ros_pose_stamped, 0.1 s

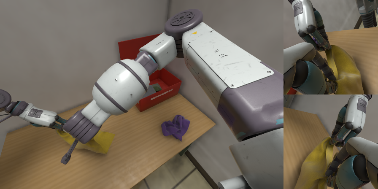R 413 209 1021, 16 -7 -98, 63 78 5, 0, tips 20 54 151, 30 70 155, 7 62 151. L 482 343 1019, 15 -8 -98, 26 96 -3, 0, tips 22 -51 152, 29 -70 154, 6 -63 152. Base. Head -12 45. Camera 115 -17 1546, 69 -15 -71, -21 -98 0
right_pose: {position: {x: 0.4130, y: 0.2094, z: 1.0214}, orientation: {x: 0.334, y: 0.938, z: -0.006, w: 0.088}}
right_gripper: {position: 0.0000}
right_thumb: {thumb_x: 0.0198, thumb_y: 0.0542, thumb_z: 0.1509}
right_index: {index_x: 0.0295, index_y: 0.0704, index_z: 0.1545}
right_middle: {middle_x: 0.0065, middle_y: 0.0622, middle_z: 0.1509}
left_pose: {position: {x: 0.4818, y: 0.3432, z: 1.0194}, orientation: {x: 0.130, y: 0.988, z: -0.028, w: 0.082}}
left_gripper: {position: 0.0000}
left_thumb: {thumb_x: 0.0221, thumb_y: -0.0513, thumb_z: 0.1517}
left_index: {index_x: 0.0292, index_y: -0.0698, index_z: 0.1544}
left_middle: {middle_x: 0.0062, middle_y: -0.0633, middle_z: 0.1522}
base: {forward: 0.0000, left: 0.0000, turn_left: 0.000}
head: {pan: -0.211, tilt: 0.786}

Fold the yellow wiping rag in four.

right_pose: {position: {x: 0.3917, y: 0.2204, z: 0.9987}, orientation: {x: 0.334, y: 0.938, z: -0.006, w: 0.089}}
right_thumb: {thumb_x: 0.0242, thumb_y: 0.0754, thumb_z: 0.1416}
right_index: {index_x: 0.0289, index_y: 0.0508, index_z: 0.1463}
right_middle: {middle_x: 0.0059, middle_y: 0.0606, middle_z: 0.1500}
left_pose: {position: {x: 0.4605, y: 0.3549, z: 0.9970}, orientation: {x: 0.130, y: 0.988, z: -0.029, w: 0.081}}
left_thumb: {thumb_x: 0.0244, thumb_y: -0.0752, thumb_z: 0.1408}
left_index: {index_x: 0.0295, index_y: -0.0510, index_z: 0.1467}
left_middle: {middle_x: 0.0066, middle_y: -0.0586, middle_z: 0.1498}
base: {forward: 0.0001, left: 0.0000, turn_left: 0.000}
